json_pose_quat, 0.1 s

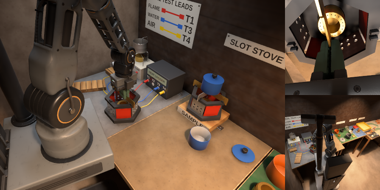R 318 164 977, 0 -1 -100, 98 22 0, 3. Base. Camera 88 -449 1485, 36 70 -62, 90 -43 4
{"arm": {"position": [0.318, 0.164, 0.977], "rotation": [0.001, 0.626, 0.780, -0.003], "gripper": 0.003}, "base": [0.000, 0.000, 0.000]}

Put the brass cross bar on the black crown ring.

{"arm": {"rotation": [-0.001, 0.626, 0.780, -0.002], "gripper": 0.000}}
